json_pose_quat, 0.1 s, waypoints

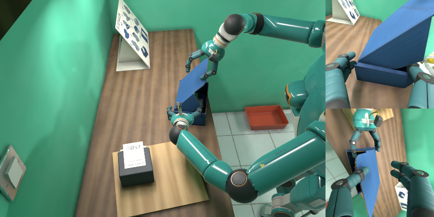R 537 16 248, 51 23 -83, 83 10 54, 49, tips 0 -34 146, 12 33 147, -12 33 147. L 570 64 78, 22 -91 -34, -95 -28 15, 110, tips 0 64 146, 12 -63 147, -12 -63 147. Base. Camera 284 902 907, 31 -67 -68, -93 -37 -6
{"right": {"position": [0.537, 0.016, 0.248], "rotation": [0.128, 0.616, 0.732, 0.263], "gripper": 0.049, "thumb": [0.000, -0.034, 0.146], "index": [0.012, 0.033, 0.147], "middle": [-0.012, 0.033, 0.147]}, "left": {"position": [0.570, 0.064, 0.078], "rotation": [0.391, 0.682, -0.454, 0.420], "gripper": 0.110, "thumb": [0.000, 0.064, 0.146], "index": [0.012, -0.063, 0.147], "middle": [-0.012, -0.063, 0.147]}, "base": [0.000, 0.000, 0.000]}

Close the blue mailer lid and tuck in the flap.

{"right": {"position": [0.514, 0.011, 0.208], "rotation": [0.127, 0.611, 0.736, 0.265], "gripper": 0.050, "thumb": [0.000, -0.035, 0.145], "middle": [-0.012, 0.034, 0.147]}, "left": {"position": [0.570, 0.062, 0.077], "rotation": [0.390, 0.682, -0.454, 0.420], "gripper": 0.109}, "base": [0.000, -0.001, 0.000]}
